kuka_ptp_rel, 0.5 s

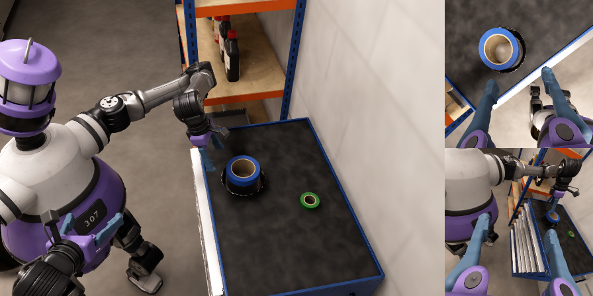R joints 76 31 -36 101 -47 89 -40, 364 -71 1279, -43 79 -44, 85 52 10, 100. L joints 92 70 -63 128 -91 108 75, 399 338 1133, 31 11 -94, 34 -94 0, 80. Torso joints 253. Camera 858 -259 2003, -39 55 -74, 82 57 -1

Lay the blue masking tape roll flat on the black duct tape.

END
